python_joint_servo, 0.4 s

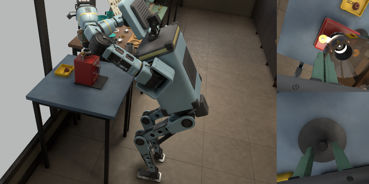R joints 138 23 -125 77 -67 67 135, 606 -179 813, -1 0 -100, -100 0 1, 39. L joints 149 9 -84 60 108 -111 -113, 557 56 1124, 0 1 -100, 19 -98 -1, 1. Torso joints 329. Base. Camera -56 1448 1837, 13 -79 -59, -97 -23 9
right.servo_j([2.415, 0.409, -2.182, 1.351, -1.173, 1.169, 2.351])
right.gripper.move(0.039)
left.servo_j([2.598, 0.151, -1.469, 1.043, 1.893, -1.944, -1.977])
left.gripper.move(0.001)
torso.move(0.329)
base.move(0.000, 0.000, 0.000)

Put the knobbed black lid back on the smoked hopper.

right.servo_j([2.393, 0.406, -2.185, 1.347, -1.188, 1.138, 2.355])
left.servo_j([2.581, 0.180, -1.501, 1.114, 1.906, -1.892, -1.950])
left.gripper.move(0.000)
